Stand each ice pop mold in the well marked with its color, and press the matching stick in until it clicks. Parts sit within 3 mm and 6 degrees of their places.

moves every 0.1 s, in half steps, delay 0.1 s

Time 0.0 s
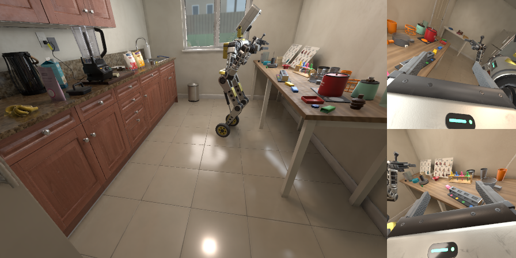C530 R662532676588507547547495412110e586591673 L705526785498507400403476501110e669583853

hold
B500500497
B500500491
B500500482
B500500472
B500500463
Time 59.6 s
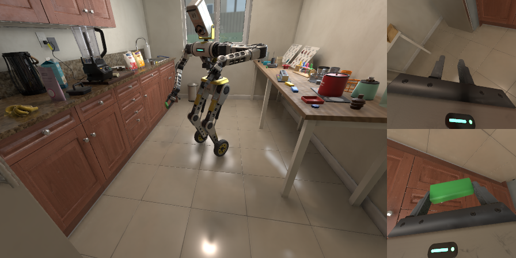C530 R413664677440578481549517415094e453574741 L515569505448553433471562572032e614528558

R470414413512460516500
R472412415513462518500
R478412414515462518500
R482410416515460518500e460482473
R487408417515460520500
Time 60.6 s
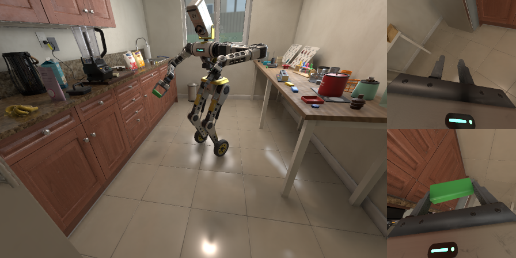C530 R405611628438563454577562481094e434566725 L515568505448553433471563572032e614528558

R507404422520464526500e462476445
R509402422520464526500
R512402424520464526500
R513410432517466524500
R512420440515472522500
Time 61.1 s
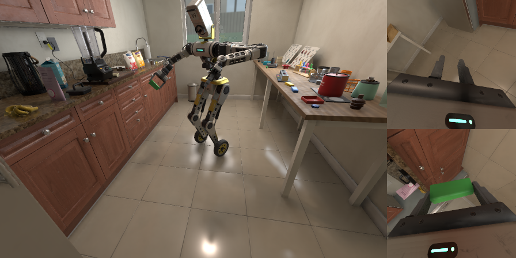C530 R408585607441558444559578518094e425559708 L515569505448553433471563572032e614528558

R508442456513480518500
R504464473508488511500
R502484488503494504500
hold
R500500500
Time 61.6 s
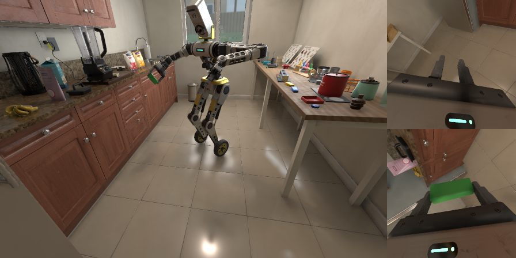C530 R409576600442556442549582530094e422555701 L515569505448553433471562572032e614528558

hold
hold
B495500500
B485500500
B474500500
B464500500
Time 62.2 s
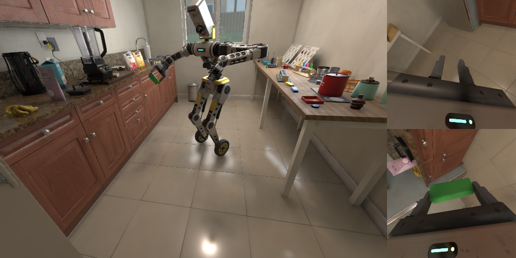C530 R414576604442556442549582530094e427555705 L520569508448553433471562572032e618528562

B455500500
B447500500
B442500500
B438500500
B435500500
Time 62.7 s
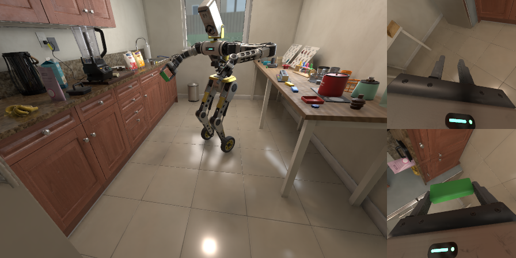C530 R437576622442556442549582529094e451555723 L544569526448553433471562572032e642528580

B434500500
B436500499
B439500499
B444500500
B450500500
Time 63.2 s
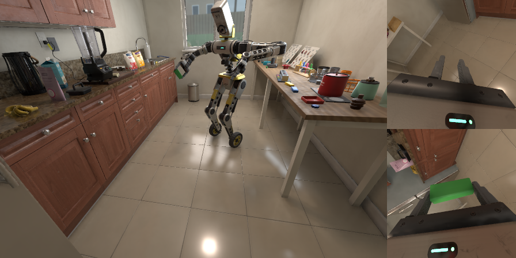C530 R465576644441556442549582529094e478555744 L571568548447553433471563572032e670528601

B457500500
B466500500
B476500500
B486500500
B496500501
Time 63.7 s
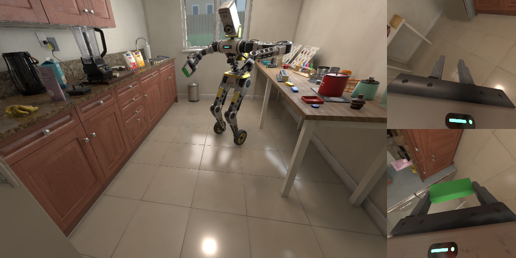C530 R479576654441556442549582529094e492555755 L585568558447553433471563572032e683528611

B500500504
B501500510
B500500516
B500500521
R500500498 L502500500 B499500526
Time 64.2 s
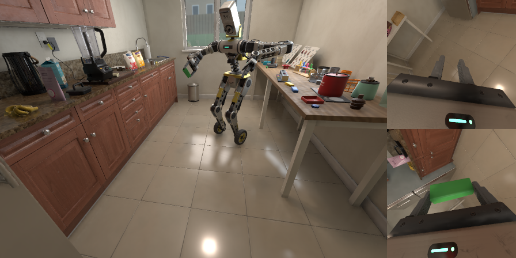C530 R481576648444556439548582532094e490555749 L592568557451553431468562571032e687528615

B499500532
B500500538
B500500543
B500500547
R502498500500498502500 L502500500 B500500552
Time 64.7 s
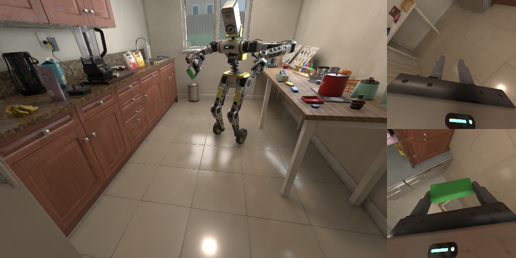C530 R493576630454556431543582539094e486556732 L616568557462553424457562565032e702528629

B500500556
R500500500500500500500 B500500560
R500500500 B500500564
B500500568
R502500500 B500500571
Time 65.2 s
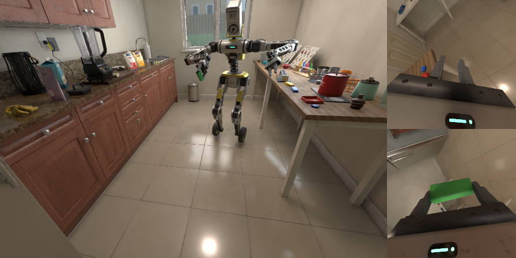C530 R516576606472556422532582548094e485555703 L653568564481553417443562553032e719528654

B500500574
B500500577
L500500502 B500500579
B500500581
B500500582
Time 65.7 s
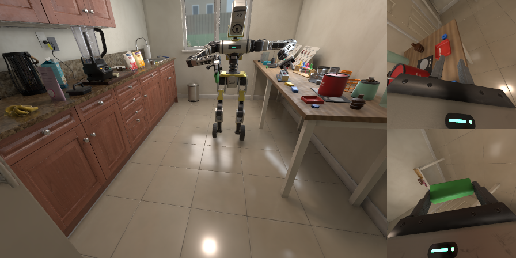C530 R552576584496556417516582555094e493556668 L695568585506553415430562534032e731528691

B500500583
L502500500 B500500583
B500500584
L500500500 B500500584
B500500583
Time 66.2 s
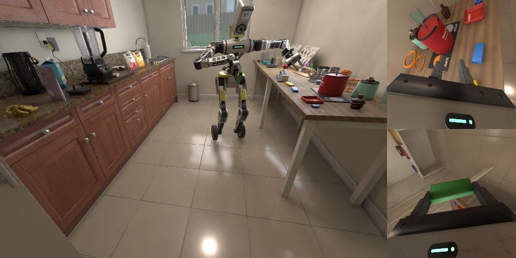C530 R596576574523556420498582557094e514556635 L731569621533553422422562510032e732528733

B500500582
B500500581
B500500580
B500500577
B500500575
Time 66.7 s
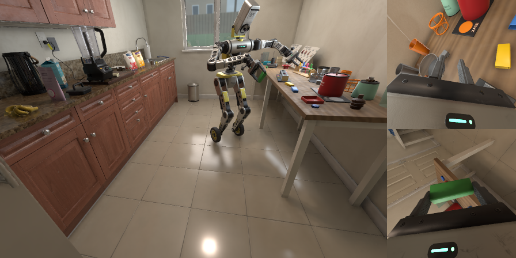C530 R639576578546556431480582554094e542556611 L753569664555553435423562485032e719528771

B500500572
B500500569
B500500566
B500500562
L500500498 B500500558
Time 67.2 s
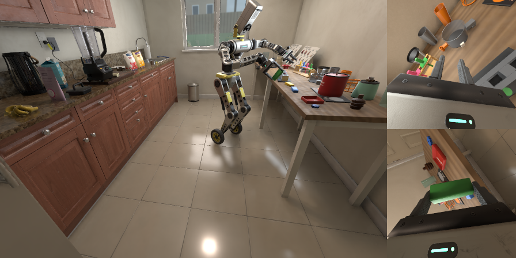C530 R673576592562556446467582547094e571556598 L761569705570553452430562466032e700528799

B500500553
B500500549
B500500544
R498500498 B500500539
B500500534
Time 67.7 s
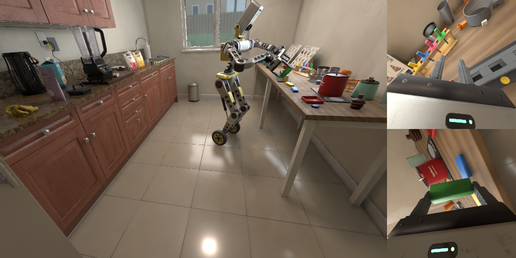C530 R695576607572556459458582539094e592555594 L759569735578553467438562453032e683528815

B500500529
L500500498 B500500523
B500500517
R500500498 L502500498 B500500512
B500500507
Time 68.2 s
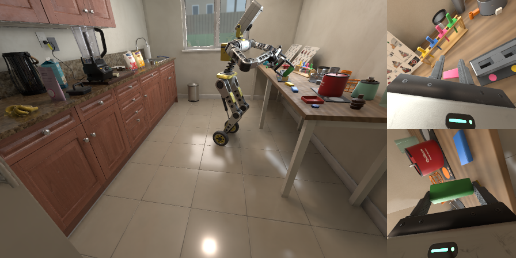C530 R702576614575556464456582536094e602555593 L757569746580553472441563449032e675528821

hold
hold
hold
hold
R508500503494494501500
R521502505486484504500
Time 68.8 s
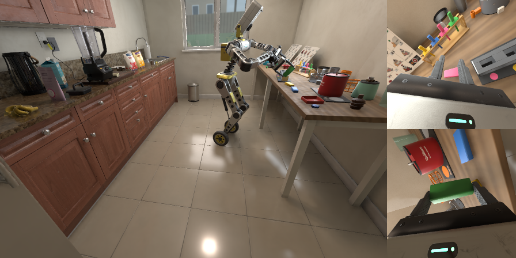C530 R703576614575556465455583534094e603555593 L757569746580553473441563448032e674528821

R538504511475472506500
R552506513467464507500
R559508516461458507500
R559508518459456508500
R557512516457456508500
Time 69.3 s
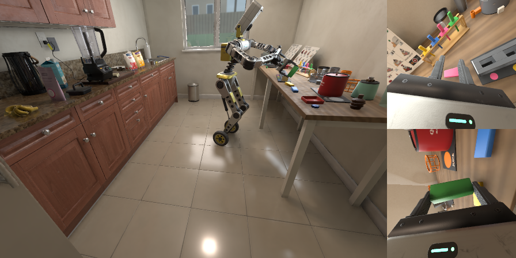C530 R717578618582551475445583489094e610552594 L757569746580553473441563448032e674528821

R557516516455458508500
R557520516455458508500
R557524516456458506500
R557528516456460504500
R557530516454460504500
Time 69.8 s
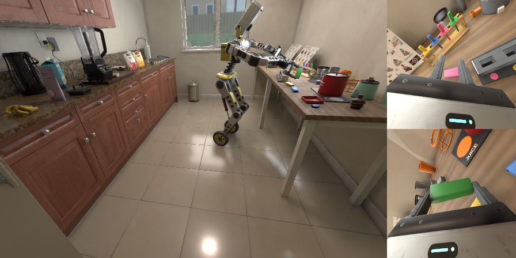C530 R733584623587548487455563436094e621547598 L757569746580553473441563448032e674528821

R555534517452460505500
R555538515452460505500
R555542515452462505500
R553542515454462502500
R549546516454462502500
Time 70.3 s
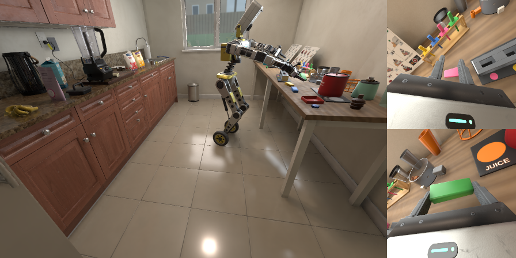C530 R748595627588548498485524404094e636543608 L757569746580553473441563448032e674528821

R544546514456466502500
R530542510472480502500
R515538504490492501500
R504534501498498500500
R500528500
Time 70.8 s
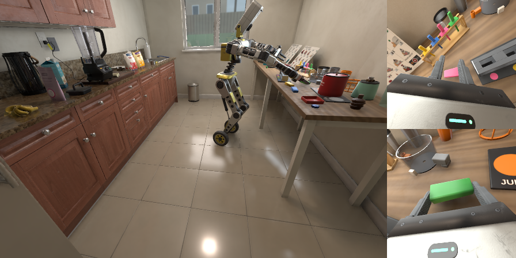C530 R755605629587549503502502400094e644546619 L757569746580553473441563448032e674528821

R498520500
R500512500
hold
R500502500
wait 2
R500500500500500500516
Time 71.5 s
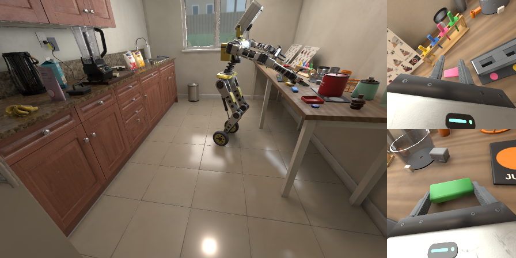C530 R755609629587549503502502400094e643549620 L757569746580553473441562448032e674528821

hold
hold
hold
R498498500 L500500498
R494492499 L501502490493496505500
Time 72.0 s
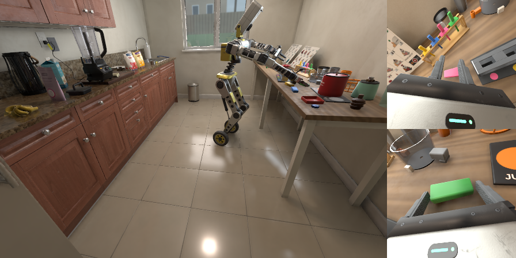C530 R755609629587549503502502400110e643549620 L757569746580553473441562448032e675528821

R488482498 L499506480486492512500
R473466498502502500500 L501512464474486520500
R457452494506506499500 L501516447463480527500
R432450477516518500500 L500518439458476532500
R410456462524530501500 L502518439456474534500
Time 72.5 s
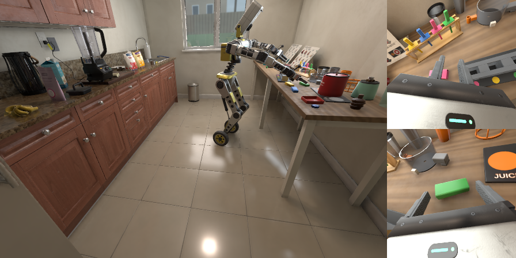C530 R742598626587549498492510401110e634543606 L758573733572562468442527423032e685528816

R398460451524532499500 L501518437456474534500
R392464448520528499500 L501518437458472534534
R392466446514524502500 L500516439461470536500
R392468446508520503500 L500516439461470536500
R392468446505516505500 L500516439461470536500
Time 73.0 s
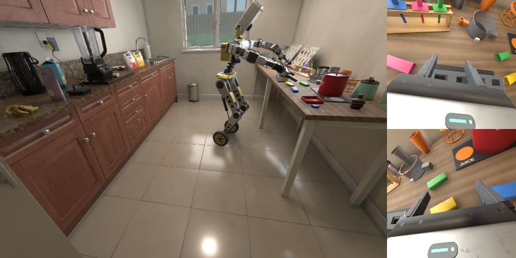C530 R715588613585550485470524407110e607540590 L758577718561569461463481409066e698528806

R391468444501514506500 L500516439463470537500
R391470444495510509500 L500516439465468539500e537498459
R391468444491506511500 L500516439465468539500e534498457
R391466444489502512500 L500514441467468537500
R393464444489500512500 L499516446473470536500
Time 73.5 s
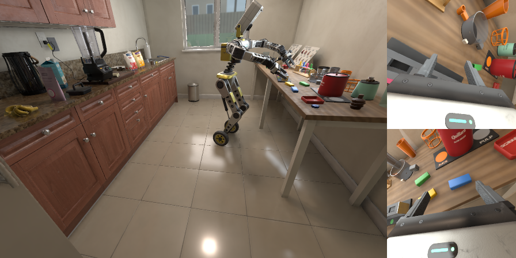C530 R683578596579556475461515409110e576530586 L758582700546575452508442419066e707529794

R395460444489498512500 L498510458480478527500
R400458445488496514500 L500506474488486518500
R413460451487496512500 L501504490495494509500
R430464461491496509500
R452474474493498507500
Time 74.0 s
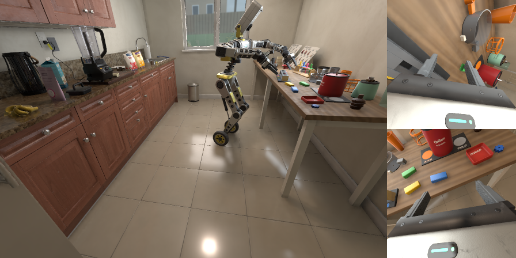C530 R659567583574561472463502407110e548528595 L758583695542576450523438425066e710530789

R472484486497498505500
R487494492
hold
hold
hold
L499500492497496505500
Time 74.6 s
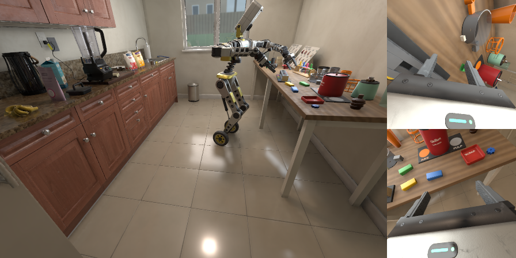C530 R657566582574562472464501407110e544528597 L758583695542576450522438425066e710530789

L500504484491490511500
L500508470487482522500
R500500500498500500500 L498512456482476531500
L496516444479470537500
L497516438480466543500e522508442
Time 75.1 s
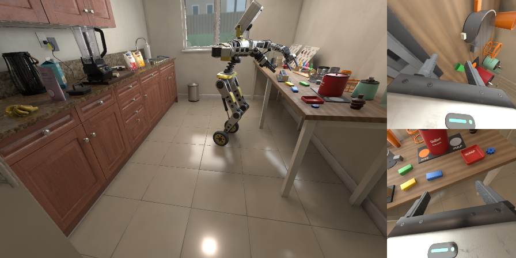C530 R657566582573562471464500407110e544528597 L758585687535577447546436438066e714532781

L497516434480464545500
L495516432482464545500
L493518432484464547500
L492516430486464546500
L492518430488464548500
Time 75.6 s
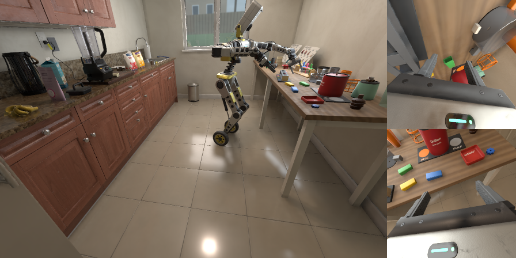C530 R657566582573562471464500407110e544529597 L757590668520580443586458471066e719537763

L490518429490464548500
L489518433494466541500
L490516443497472535500
L492510459498480527500
L495508476498488516500
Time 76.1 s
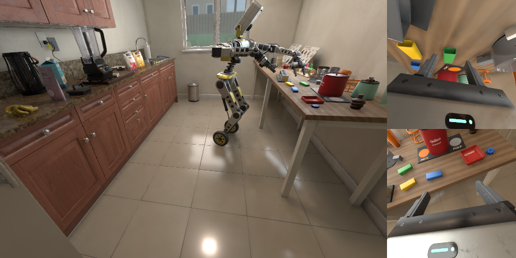C530 R657566582573562471464500407110e544529597 L754595650505581441600495502066e718541745

L499504490
hold
hold
L500500500500500500500
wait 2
L503508490492500499500
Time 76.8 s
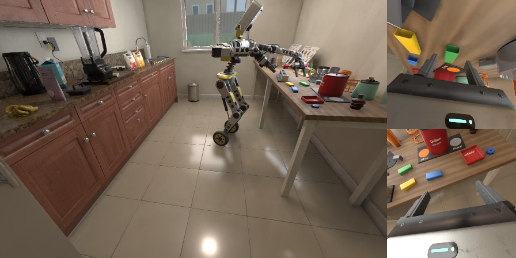C530 R657566582573562471464500407110e544529597 L754595648503581441600500506066e718542743

L503516477482502498500
L505530461474502500500
L505540451471502498500
L504548455482500498500
L503544465
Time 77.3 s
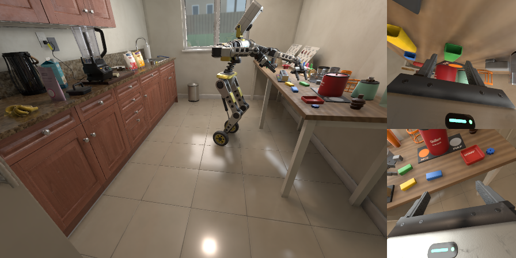C530 R657566582573562471464500407110e544529597 L755604638503567426600500504066e714553737

L501530476
L500516486
L501508496
hold
hold
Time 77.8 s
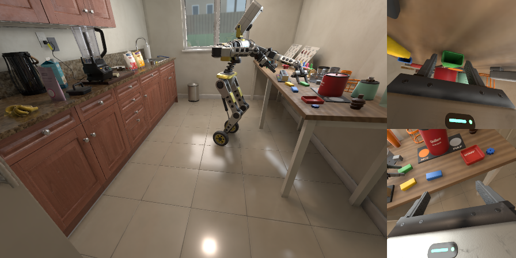C530 R657566582573562471464500407110e544529597 L755609634503567426600500505066e711555731

L500500500500500500472
hold
hold
hold
hold
L500500500500500500493
L500500500500500500504
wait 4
L500490500
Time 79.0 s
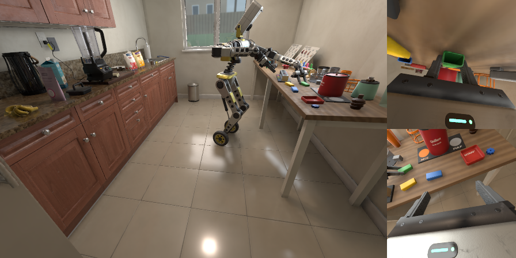C530 R657566582573562471464500407110e544529597 L755609634503567426600500505043e711555731

L500476500500502498500
L496458501499508496500
L490444503497516492500
L479434507496532482500
L467434509492548473500
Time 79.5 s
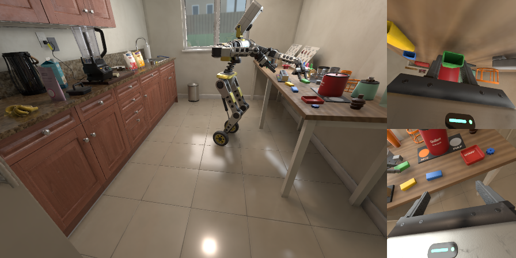C530 R657566582573562471464500407110e544529597 L754599635500566425600495495043e714550736

L463442509490554469500
L463452509489552467500
L465458509487550465500
L467462507487548463500
L467468507487546461500
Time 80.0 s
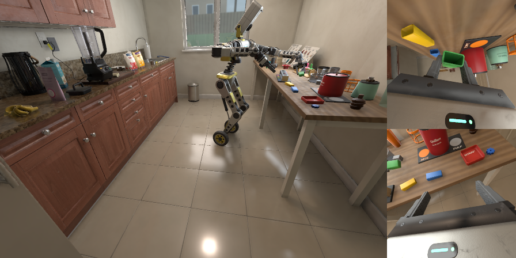C530 R657566582573562471464500407110e544529597 L743583638482561423576459449043e716548742

L469470506484544460500
L469474506484542458500
L471476506486538456500
L471478506485536452500
L473480506485532452500
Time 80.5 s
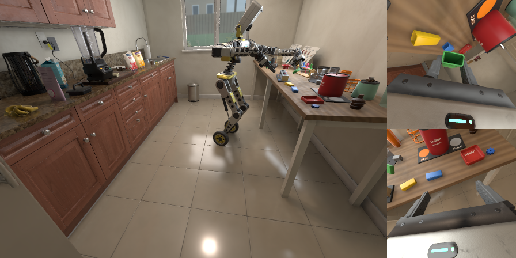C530 R657566582573562471464500407110e544529597 L735577639477560423533431436043e717548747

L476484503488526457500
L482488502493518463500
L486492502494512473500
L492496501496508484500
L496500501499504492500
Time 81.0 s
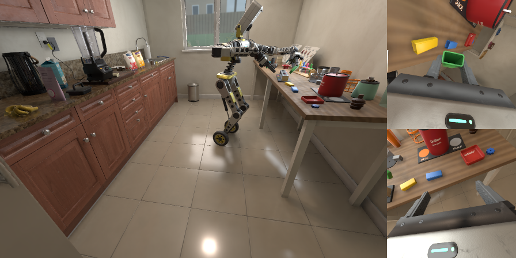C530 R657566582573562471464500407110e544529597 L730573640483560422494420440043e717547751

hold
hold
hold
B500500504
B500500515
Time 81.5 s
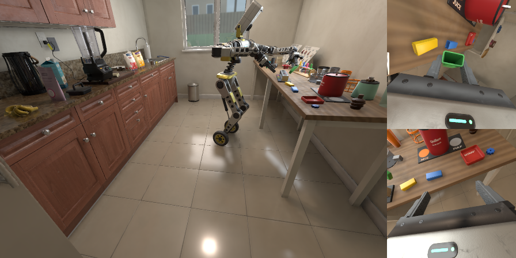C530 R657566582573562471464500407110e545529597 L729573640484561422492421440043e717547752

B500500531
R502500502 L502500502 B500500547
R505500503 B500500558
L502500502 B500500565
L500500502 B500500567
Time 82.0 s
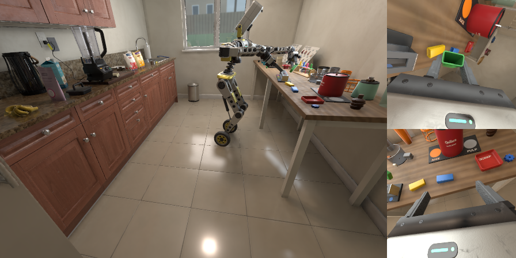C530 R677566592577562484479500402110e567528588 L740573661496561421502421439043e708547772

B500500565
B500500558
B500500547
B500500533
R498500498 L500500498 B500500517
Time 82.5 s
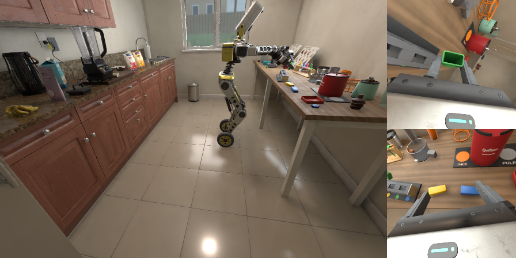C530 R702566611579562501501500400110e593528583 L748573692514560422515420441043e694547792

L499500496
R497500496
hold
R500500500
hold
